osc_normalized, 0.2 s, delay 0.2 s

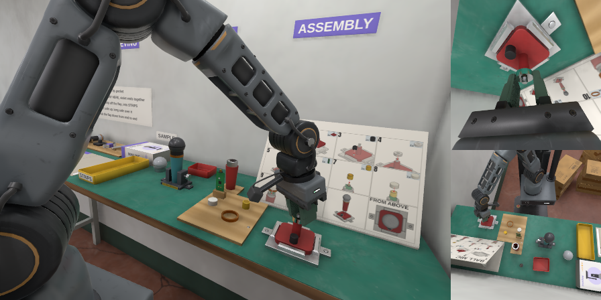R 396 -342 76, 24 -23 -94, 71 71 0, 27. Base. Camera -63 -305 319, 92 31 -25, 34 -94 7

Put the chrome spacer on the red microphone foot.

[0.000, 0.000, 0.000, 0.000, 0.000, 0.000, 0.16, 0.000, 0.000, 0.000]
